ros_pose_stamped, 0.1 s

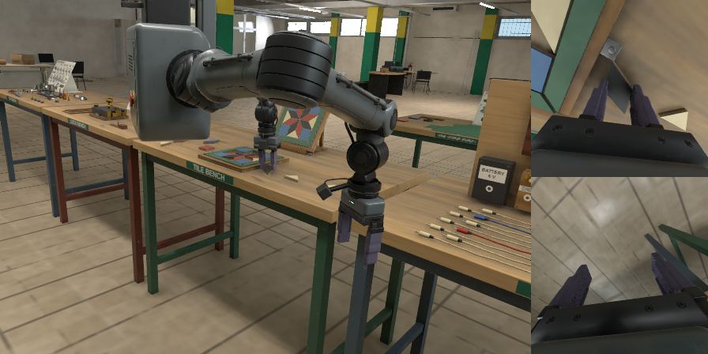R 332 -450 55, 0 0 -100, 0 100 0, 94. L 423 298 24, 9 1 -100, 70 -71 6, 36. Base. Camera -165 -1126 460, 36 88 -30, 93 -36 5
right_pose: {position: {x: 0.3322, y: -0.4501, z: 0.0552}, orientation: {x: 0.000, y: 1.000, z: 0.000, w: 0.000}}
right_gripper: {position: 0.0940}
left_pose: {position: {x: 0.4232, y: 0.2979, z: 0.0240}, orientation: {x: 0.924, y: 0.380, z: 0.045, w: 0.013}}
left_gripper: {position: 0.0364}
base: {forward: 0.0000, left: 0.0000, turn_left: 0.000}

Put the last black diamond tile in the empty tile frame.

left_pose: {position: {x: 0.4231, y: 0.2978, z: 0.0241}, orientation: {x: 0.924, y: 0.380, z: 0.045, w: 0.013}}
left_gripper: {position: 0.0265}
base: {forward: 0.0000, left: -0.0001, turn_left: 0.000}
